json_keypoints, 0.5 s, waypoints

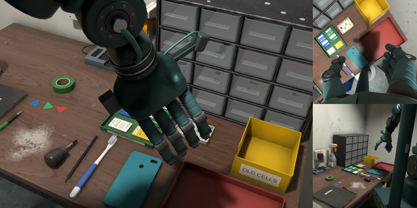R 516 35 215, 38 10 -92, 18 -98 -3, 101, tips 0 -62 145, 35 57 146, 12 57 146, -12 57 146, -35 57 146. Camera 355 -341 598, 27 72 -65, 94 -33 2
{"arm": {"points": [471.2, 22.8, 325.4, 505.4, 94.3, 216.9, 527.3, -24.5, 212.8], "thumb": [0.0, -62.2, 144.9], "index": [34.5, 56.8, 146.4], "middle": [11.5, 56.8, 146.4], "ring": [-11.5, 56.8, 146.4], "little": [-34.5, 56.8, 146.4]}}

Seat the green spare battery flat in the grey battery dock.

{"arm": {"points": [467.4, 138.3, 308.6, 474.5, 197.2, 191.4, 547.9, 120.8, 206.2], "thumb": [0.0, -58.5, 145.1], "index": [34.5, 52.8, 146.9], "middle": [11.5, 52.8, 146.9], "ring": [-11.5, 52.8, 146.9], "little": [-34.5, 52.8, 146.9]}}
